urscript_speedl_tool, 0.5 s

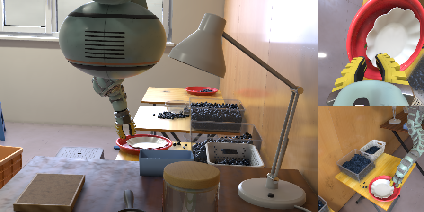R -125 570 2045, 25 96 11, 89 -27 36, 24. Camera 646, 1 21 98, 100 -4 0

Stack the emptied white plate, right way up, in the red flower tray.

speedl(in_tool([-0.003, -0.012, -0.118, -0.63, 0.01, 0.01]), a=5)
rq_move(3)
